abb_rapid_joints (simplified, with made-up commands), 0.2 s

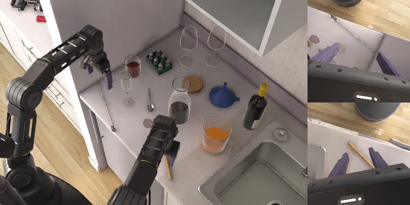R joints -20 17 -3 104 -20 67 2, 471 -131 126, -1 -1 -100, -40 91 -1, 59. L joints -21 24 -33 76 -7 80 -8, 546 304 185, 0 0 -100, 0 100 0, 110. Torso joints 549. Camera -24 -557 1527, 40 38 -84, 69 -73 -1
T_ROB_R: MoveAbsJ [-19.5,16.6,-2.6,103.8,-20.4,67.5,2.4], v10, fine, tool0;
T_ROB_R: g_MoveTo 58.8;
T_ROB_L: MoveAbsJ [-21.1,24.5,-32.7,76.1,-7.0,79.9,-7.8], v10, fine, tool0;
T_ROB_L: g_MoveTo 110.0;
Set_torso [548.9];

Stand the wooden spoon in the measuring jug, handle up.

T_ROB_R: MoveAbsJ [-17.9,18.6,-1.7,103.9,-21.3,64.8,-6.3], v100, fine, tool0;
T_ROB_R: g_MoveTo 41.8;
